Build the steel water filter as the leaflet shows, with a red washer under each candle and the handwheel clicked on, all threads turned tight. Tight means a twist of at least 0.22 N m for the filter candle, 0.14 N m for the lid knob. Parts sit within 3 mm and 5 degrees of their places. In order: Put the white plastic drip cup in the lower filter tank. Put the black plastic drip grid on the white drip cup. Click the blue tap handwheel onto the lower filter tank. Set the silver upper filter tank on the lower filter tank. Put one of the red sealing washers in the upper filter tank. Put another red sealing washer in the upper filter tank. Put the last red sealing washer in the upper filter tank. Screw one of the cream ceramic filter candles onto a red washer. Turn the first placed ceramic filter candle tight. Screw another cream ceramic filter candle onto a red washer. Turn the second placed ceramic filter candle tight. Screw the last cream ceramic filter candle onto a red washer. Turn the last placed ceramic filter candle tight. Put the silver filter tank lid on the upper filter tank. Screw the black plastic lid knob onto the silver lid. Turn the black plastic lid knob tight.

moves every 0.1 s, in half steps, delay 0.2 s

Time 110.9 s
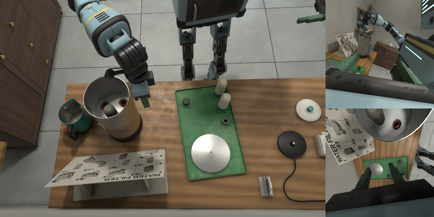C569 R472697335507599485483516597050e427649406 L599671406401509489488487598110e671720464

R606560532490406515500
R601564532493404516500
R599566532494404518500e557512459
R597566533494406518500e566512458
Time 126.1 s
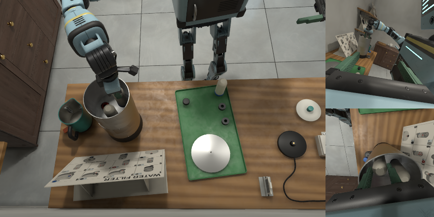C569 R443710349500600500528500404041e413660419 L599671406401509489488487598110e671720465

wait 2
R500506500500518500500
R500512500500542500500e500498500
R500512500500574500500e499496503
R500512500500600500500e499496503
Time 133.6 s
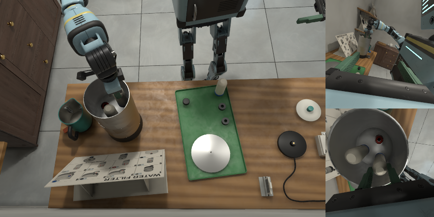C569 R443710349499600500476500597040e413657419 L599671406401509489488487598110e671720464

R504514500499580498500e499496503
R504514500499546498500
R504512500499528498500
R503512498500520500500
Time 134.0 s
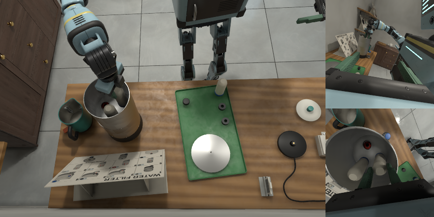C569 R443710349500600500541500591040e413657419 L599671406401509489488487598110e671720464

R503512498500512500500
hold
hold
R503508498
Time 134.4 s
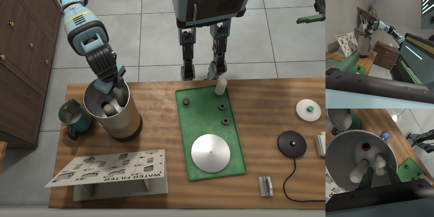C569 R443710349499600501550500586040e413656419 L599671407401509489488487598110e671721464

R503502498499500498510
R503502498499500498507
hold
hold
hold
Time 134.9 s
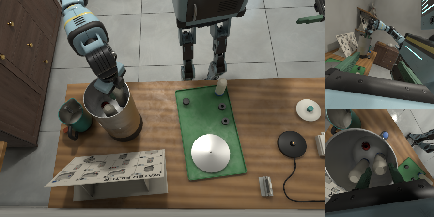C569 R443710349500600501550499587050e413657419 L599671406401509489487487598110e671721464

hold
hold
hold
R500472500
R500444500498498501500
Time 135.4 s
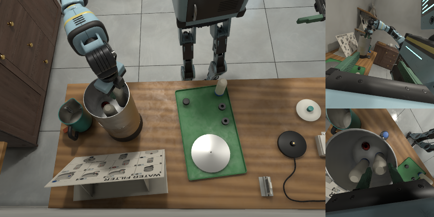C569 R443710349500600500550500586047e413657419 L599671406401509489487487598110e671720464

R510436501498490501500
R526448505497478499500
R560472506492454498500
R592496510487428498503
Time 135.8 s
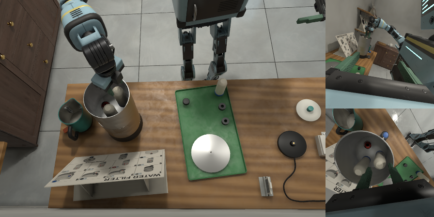C569 R444701349500600499548501588047e414654419 L599671406401509489488487598110e671720464

R615510512487410501500e516488484
R625512513483402503500e522484478
R627516517481400504500e526486473
R623526522484400508500e531488467
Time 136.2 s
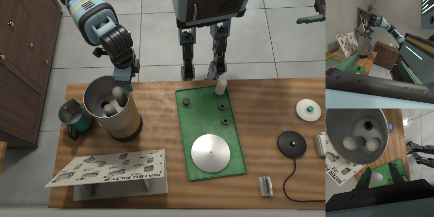C569 R462698351503600491501508600050e416652417 L599671406401509489488487598110e671720464

R617534528486402511500
R614546534489402513504
R608556540492402514500
R603562543493402516500e561498449
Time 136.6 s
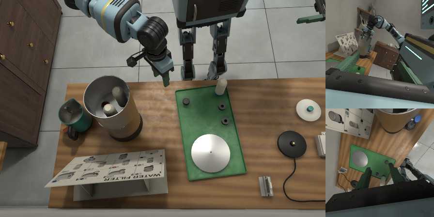C569 R488702356506598482433517572050e423649410 L599671406401509489488487598110e671720464

R599568543496402516500
R596570540500402519500
R593574535504402519500
R591574531507402515500e595522448
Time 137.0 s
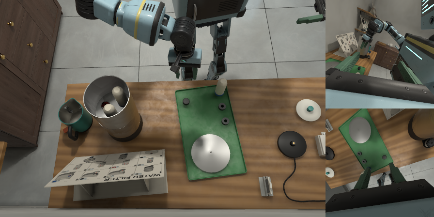C569 R508713363507598481402510516054e436649399 L599671406401509489488487598110e671720464

R589574531508400514500
R589574531508400514503
R588574529509402511500
R582570528511408507500
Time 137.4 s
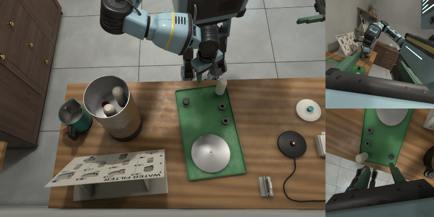C569 R529729370505599489416498446054e457654388 L599671406401509489488487598110e671720464

R565554522509426504500
R543536514505448501500
R520518506503474501500
hold
